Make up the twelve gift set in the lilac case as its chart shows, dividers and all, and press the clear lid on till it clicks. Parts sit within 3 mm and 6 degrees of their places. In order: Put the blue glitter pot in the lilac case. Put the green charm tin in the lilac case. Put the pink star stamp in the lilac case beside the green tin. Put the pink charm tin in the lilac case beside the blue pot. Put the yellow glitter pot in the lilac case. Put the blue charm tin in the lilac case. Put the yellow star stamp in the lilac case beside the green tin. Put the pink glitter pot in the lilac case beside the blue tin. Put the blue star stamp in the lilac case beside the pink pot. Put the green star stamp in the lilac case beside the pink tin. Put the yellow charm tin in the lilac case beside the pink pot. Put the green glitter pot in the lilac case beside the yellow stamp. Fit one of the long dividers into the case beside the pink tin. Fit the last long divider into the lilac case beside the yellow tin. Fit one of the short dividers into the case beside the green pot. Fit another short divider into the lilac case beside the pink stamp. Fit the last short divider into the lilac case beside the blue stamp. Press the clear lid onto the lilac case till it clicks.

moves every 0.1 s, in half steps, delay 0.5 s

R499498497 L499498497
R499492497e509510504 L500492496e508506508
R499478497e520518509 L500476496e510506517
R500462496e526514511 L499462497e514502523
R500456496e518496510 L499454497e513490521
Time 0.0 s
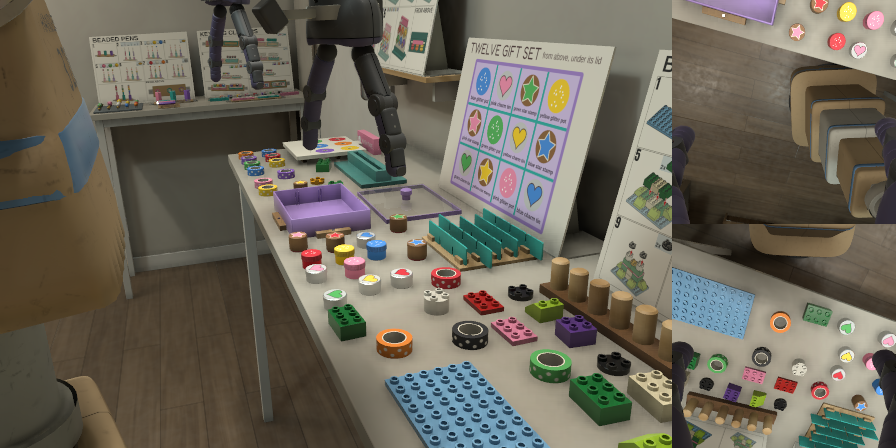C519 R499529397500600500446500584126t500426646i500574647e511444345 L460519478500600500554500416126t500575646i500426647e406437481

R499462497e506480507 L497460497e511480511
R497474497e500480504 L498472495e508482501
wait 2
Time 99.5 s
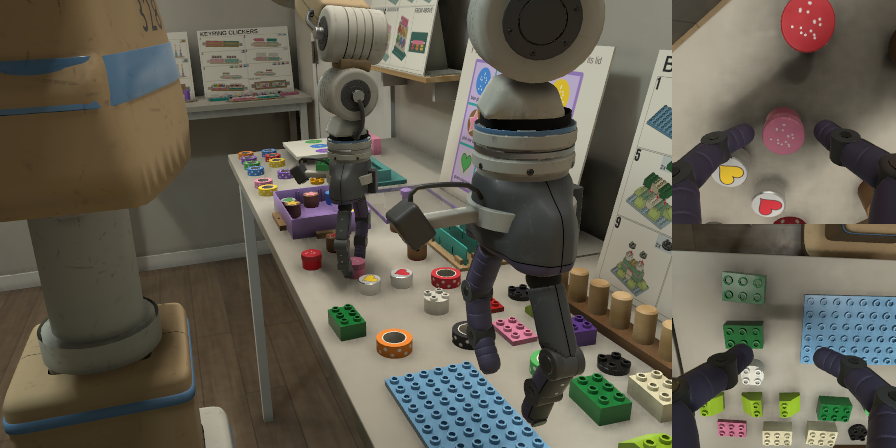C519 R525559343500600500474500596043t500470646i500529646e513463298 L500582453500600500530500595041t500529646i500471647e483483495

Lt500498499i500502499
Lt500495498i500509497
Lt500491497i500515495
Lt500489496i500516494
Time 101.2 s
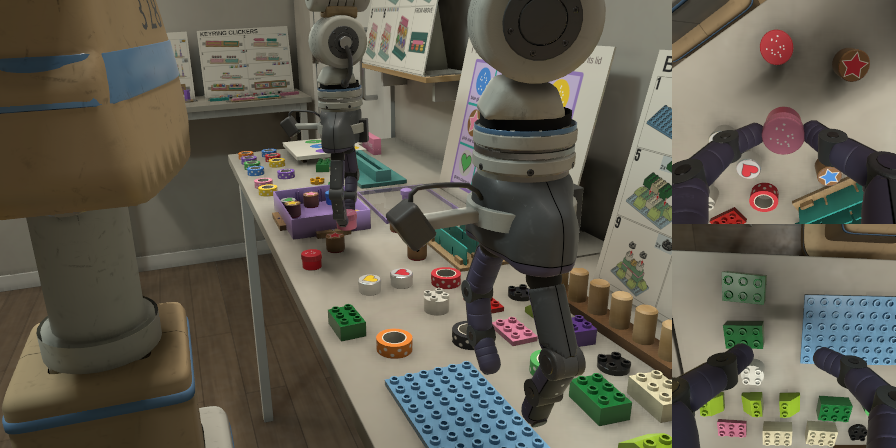C519 R525559343500600500473500596043t500470646i500529646e513463298 L496566466501600500519500598025t500521646i500479646e475471511

L468500601500472500500
L473512584502478501500e442506534
L480534561502484501500e470516515
L489550537502490501500e492524503
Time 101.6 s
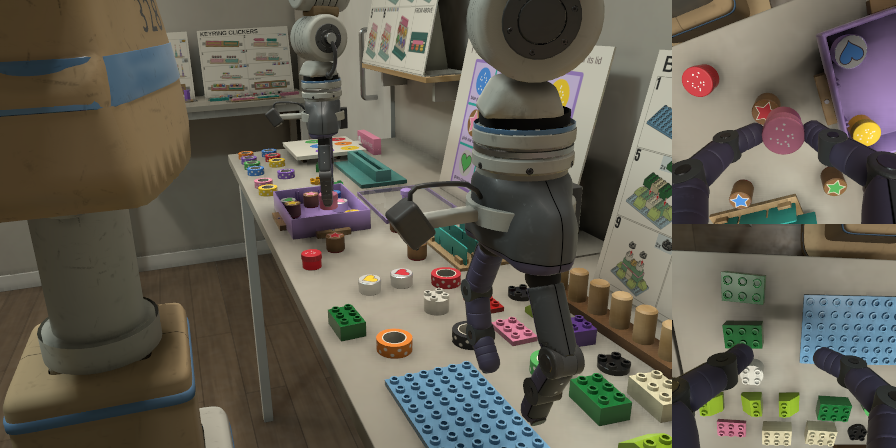C519 R525559343500600500474500596043t500470646i500529646e513463297 L490566487500600500498500600025t500521646i500479646e463471526

L494556515e508528497
L497548503501498498500
L498536499
L499518497
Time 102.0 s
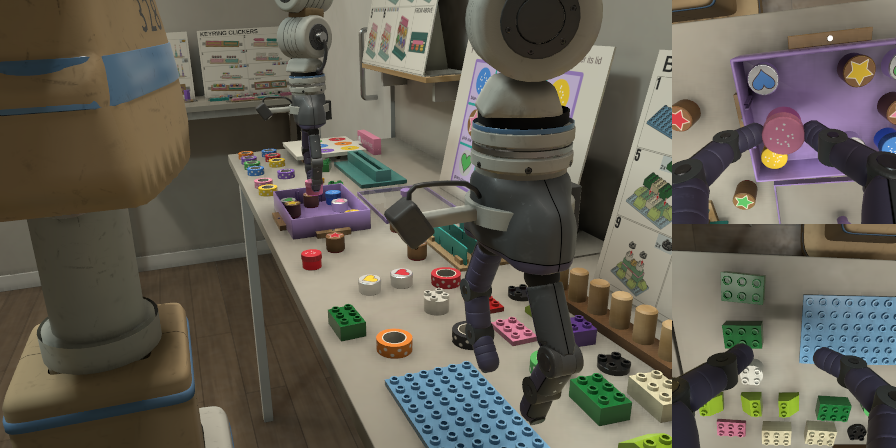C519 R525559343500600500474500596043t500470646i500529646e513463297 L484567508500600500478501598025t500521646i500479646e447472537

hold
L498500499
hold
hold
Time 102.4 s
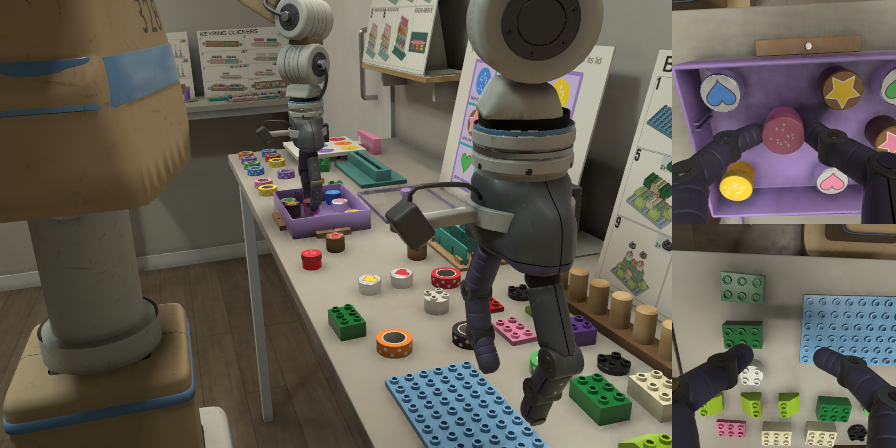C519 R525559343500600500473500596043t500470646i500529646e513463297 L483579513500600500473500596025t500521646i500479646e446478537

hold
hold
L499496497
hold
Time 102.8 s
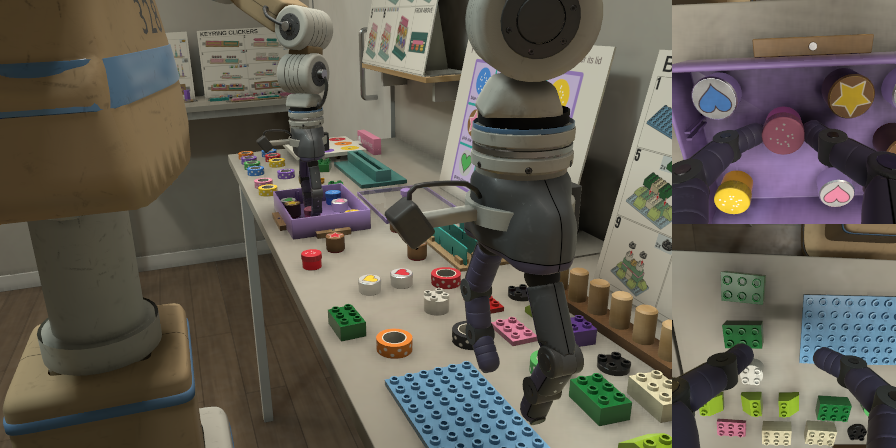C519 R525559343500600500473500596043t500470646i500529646e513463297 L483582513500600500473500596025t500521646i500479646e446479537

L499496497
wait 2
Lt500495499i500508498
Lt500501500i500501500
Lt500502500i500498500
Lt500504500i500496500
Li500496500
Lt500503500
Lt500502500i500498500
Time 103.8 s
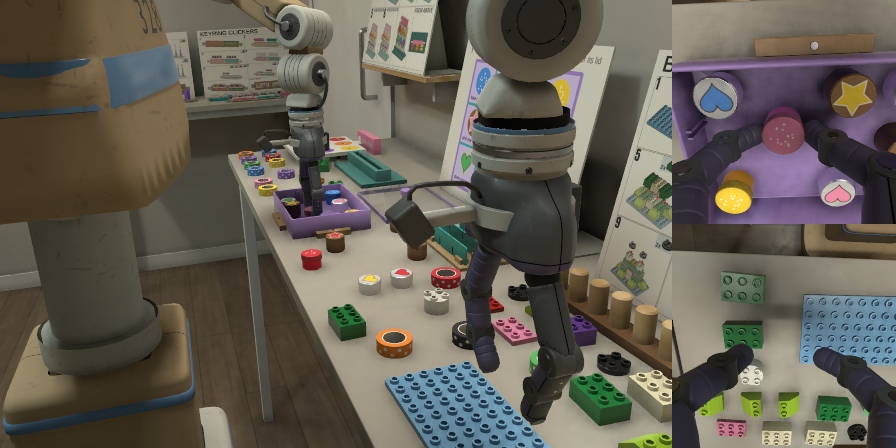C519 R525559343500600500473500596043t500470646i500529646e513463297 L483581513500600500473500596026t500521646i500479647e446479537

hold
L504500500t500501500
L516502503
L525504506
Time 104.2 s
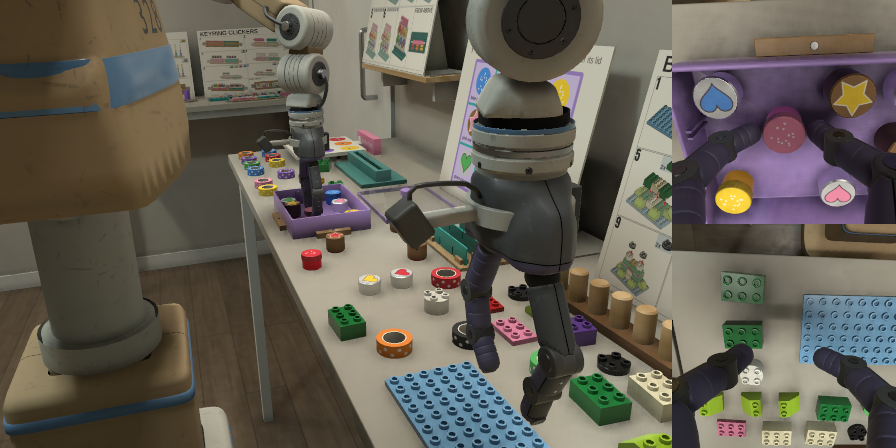C519 R525559343500600500474500596043t500470646i500529646e513463297 L483581513500600500473500596035t500526646i500475647e446479537

L529504508
L522502505
hold
L500498500
hold
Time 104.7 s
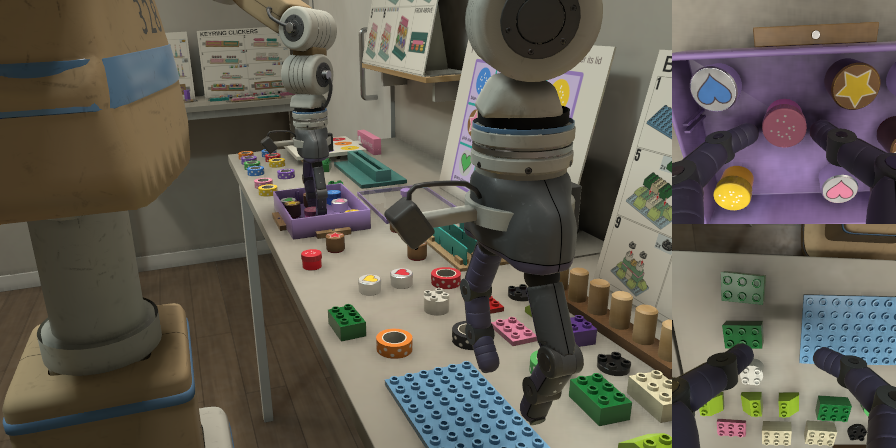C519 R525559343500600500474500596043t500470646i500529646e513463297 L485582513500600500473500596037t500527646i500474647e448479536

hold
hold
Lt500494500i500506500
Lt500488500i500512500
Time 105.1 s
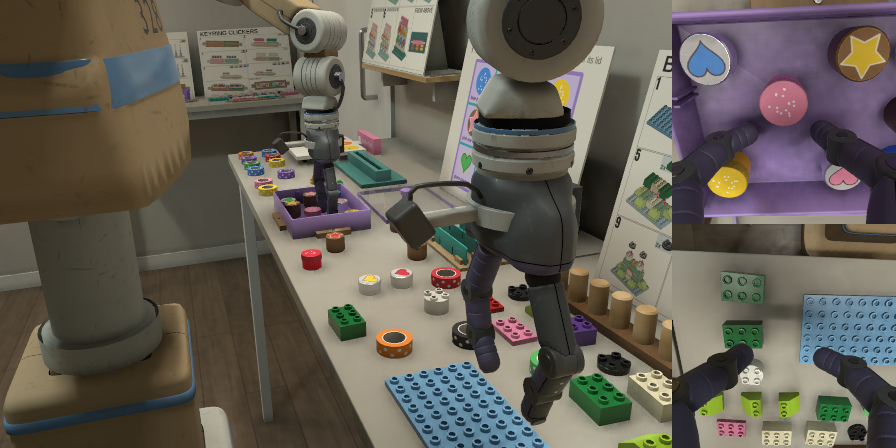C519 R525559343500600500473500596043t500470646i500529646e513463297 L489583514500600500473500596037t500527646i500474647e451480534

Lt500488500i500512500
Lt500498499i500503499
Lt500495498i500509497
Lt500498500i500503499
Lt500494499i500508498
Lt500492497i500511496
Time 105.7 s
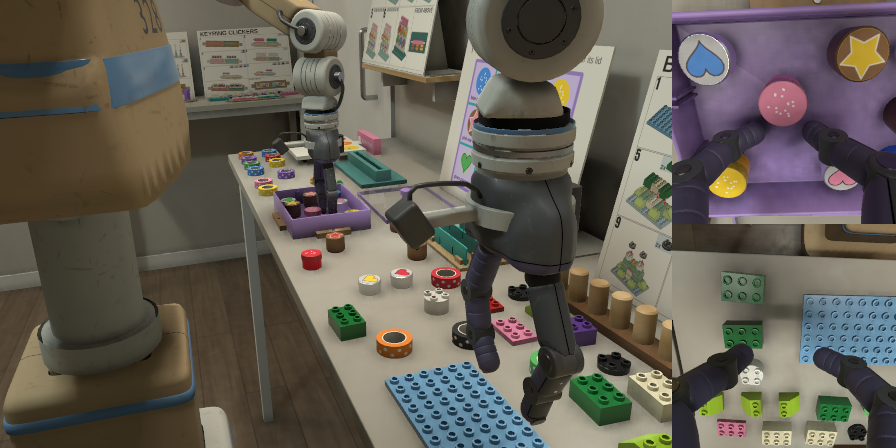C519 R525559343500600500474500596043t500470646i500529646e513463297 L489583514500600500473500596018t500517646i500483647e451480534

Lt500499501i500500502
Lt500500501i500500501
Lt500504502i500495503
Lt500502501
